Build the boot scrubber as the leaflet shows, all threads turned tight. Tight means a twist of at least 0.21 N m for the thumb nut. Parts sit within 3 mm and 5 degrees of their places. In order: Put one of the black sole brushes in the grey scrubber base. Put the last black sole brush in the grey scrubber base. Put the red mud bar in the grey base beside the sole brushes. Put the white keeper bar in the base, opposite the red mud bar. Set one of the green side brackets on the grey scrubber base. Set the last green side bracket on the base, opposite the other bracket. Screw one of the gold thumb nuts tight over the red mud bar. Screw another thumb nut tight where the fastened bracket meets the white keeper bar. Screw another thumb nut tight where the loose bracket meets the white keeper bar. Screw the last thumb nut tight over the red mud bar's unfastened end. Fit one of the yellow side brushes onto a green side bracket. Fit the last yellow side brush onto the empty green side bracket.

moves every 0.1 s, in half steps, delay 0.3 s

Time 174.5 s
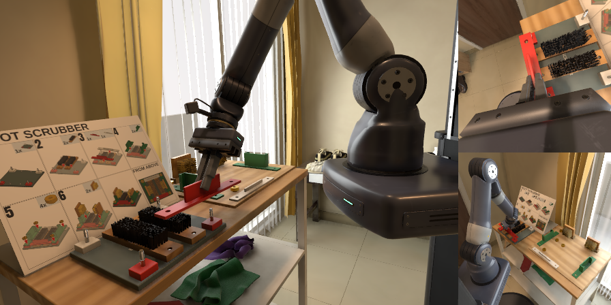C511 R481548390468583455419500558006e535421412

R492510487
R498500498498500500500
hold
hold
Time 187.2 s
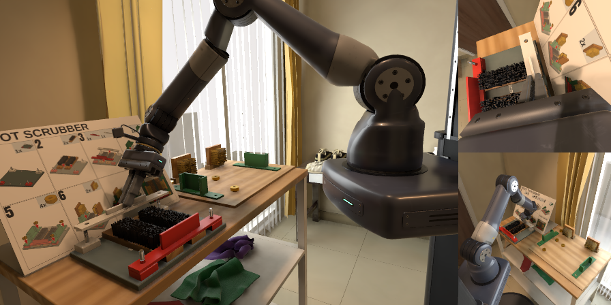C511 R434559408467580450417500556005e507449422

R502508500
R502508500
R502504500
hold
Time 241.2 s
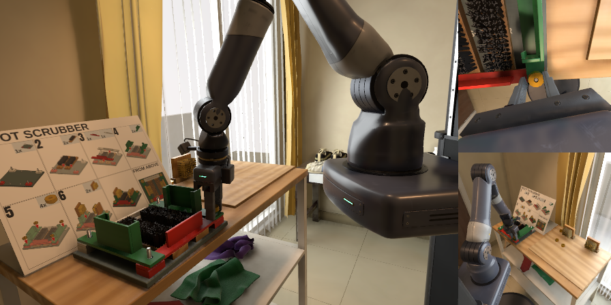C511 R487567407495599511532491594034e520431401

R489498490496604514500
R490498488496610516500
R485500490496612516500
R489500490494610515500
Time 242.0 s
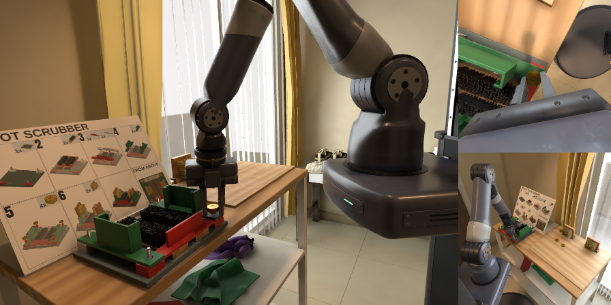C511 R486567407497599513600503502026e520431400

R501502492495616519500
R503504492493616517500
R505504491494614515500
R508504487492616513500
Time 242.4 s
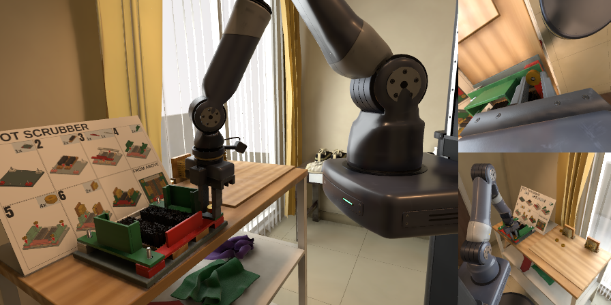C511 R485567407496599511560512421026e520431401

R508504485492616513500
R509506483492616513500
R509506481490616515500
R504504488492614515500
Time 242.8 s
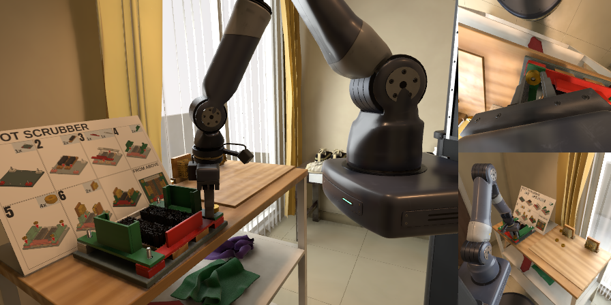C511 R485567409495599513482511402026e520431401

R501504492492612513500
R500504490492612515500
R496504489489612517500
R494504489489614517500
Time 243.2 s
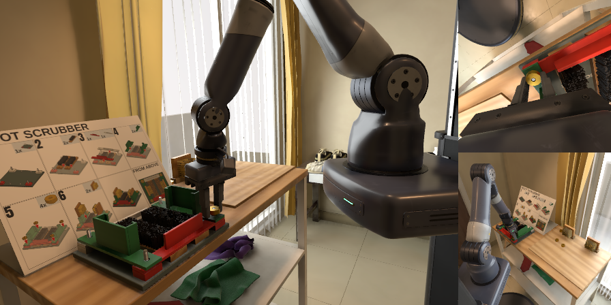C511 R486567407495599513420504440026e521431400

R490502488491616519500
R488502488493614521500
R485504490492612523500
R483504491494606523510
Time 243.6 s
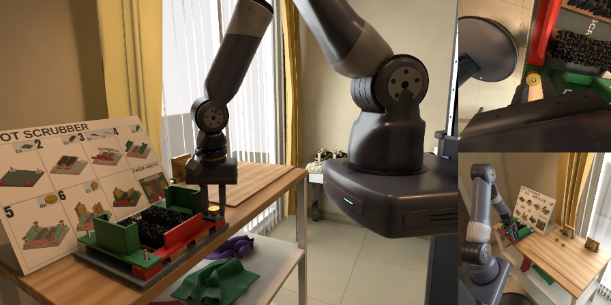C511 R488567407499599513402496518026e520431400

R481504493497570518500
R483504495500530512500
hold
hold
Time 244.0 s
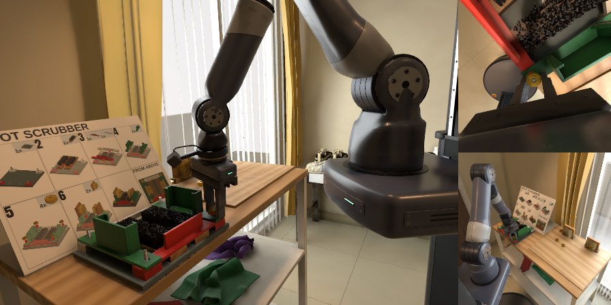C511 R487567407497599511442489580032e520431401

hold
hold
R490506496502458498500
R490506496505412493500
R496506499505394491500
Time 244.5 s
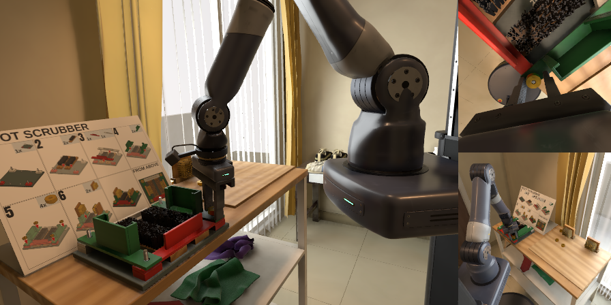C511 R487567406496599512447488584036e521431400

R499506504508388489500
R499506506508388489500
R497504504508390489500
R497504504508388489500
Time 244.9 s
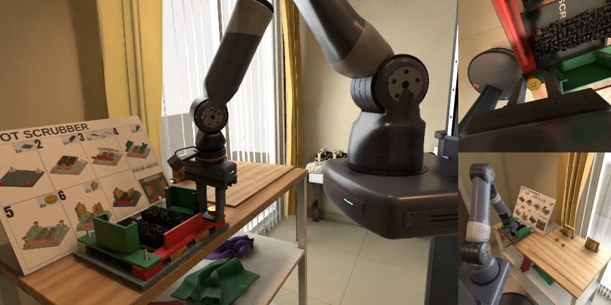C511 R486567405495599511412491546037e520431400

R497504504508388489500
R497502504508388489500
R500502502508386489500
R500500502506390489500
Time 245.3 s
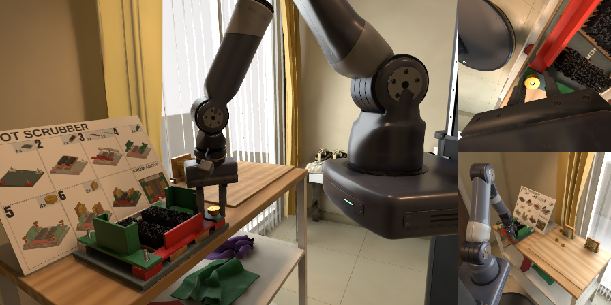C511 R486567406495599511410501456036e520431400

R502500500506392487500
R502500500508388487500
R506500503508390487500
R511500506508388485500
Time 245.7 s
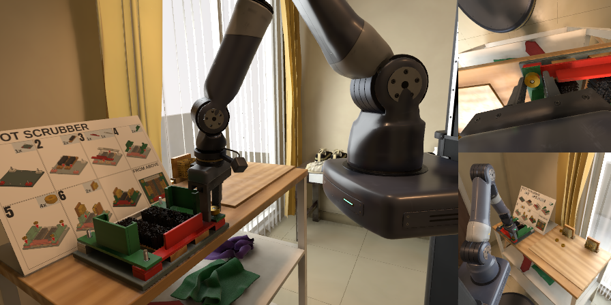C511 R486568406495599511463509407036e520431400

R515500510511386483497
R516502515511386481500
R518502517511384481500
R516500515511388483500
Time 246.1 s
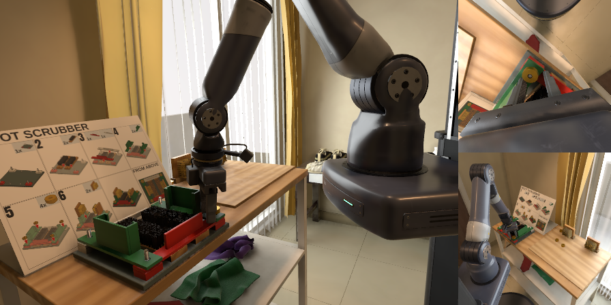C511 R484567404492599510552513415037e520431399

R514500514513386484500
R510500512513384484500
R507502507513378484504
R506502513513382484500
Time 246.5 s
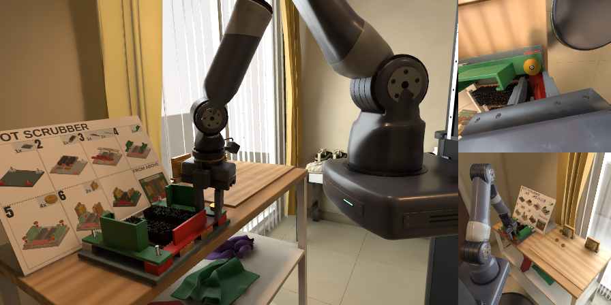C511 R484567405493599510598509480036e520431400

R501504504510384485500
R509504509510382485500
R519502511510388485466
R525502510510426487500
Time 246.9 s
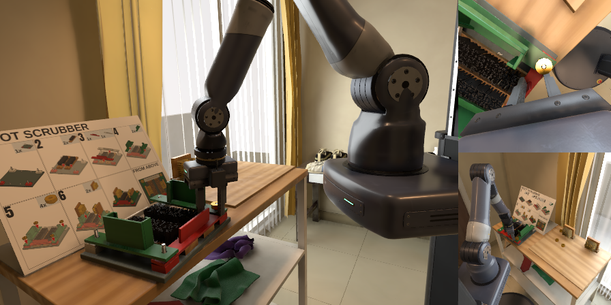C511 R485567405494599510586500551036e520431400

R529504507
R530506503503490494500
hold
R528504500
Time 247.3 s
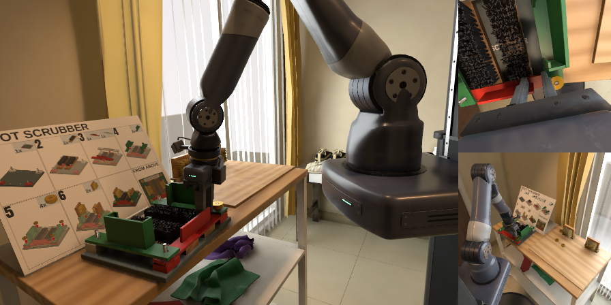C511 R482567406493599511534492594024e520431400

R530504505501504494500
R525504506498544500500
R525504506495586505500
R524504504493608507500
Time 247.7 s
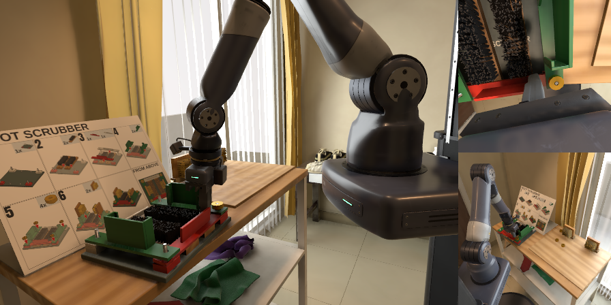C511 R483567405492599512530491595000e520431400

R522504503491612507500
R518504503493612509500
R514504500493614509500
R509502497492612511500
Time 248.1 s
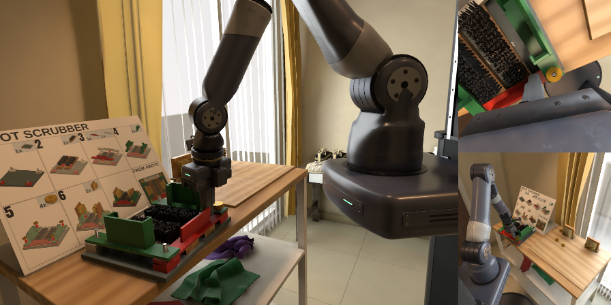C511 R484567406493599512574497568000e520431400

R504502499492610511500
R504500501492610511500
R502498500494610513500
R502498500494612513500
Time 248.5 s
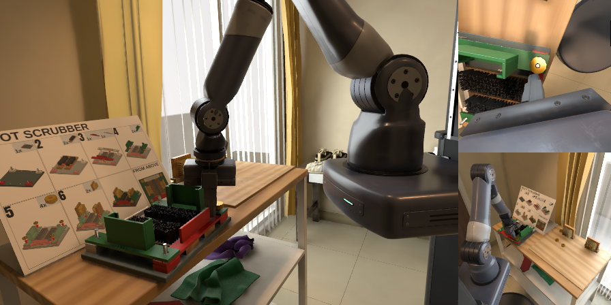C511 R485568406495599512598508480000e520431400

R502500500492610513500
R502500502492612513500
R500498500494610513500
R498498500494610513500
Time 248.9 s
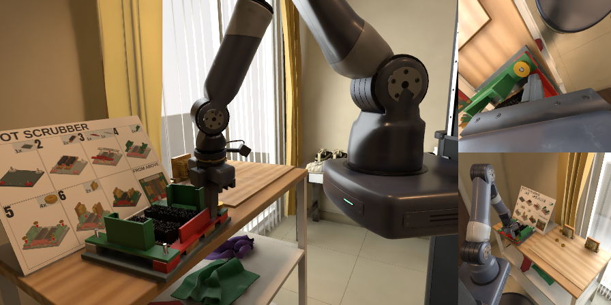C511 R486568406495599512551513415000e520431400

R500500500492610513500
R502500500492610513500
R502500500492610513500
R502500500494610513500
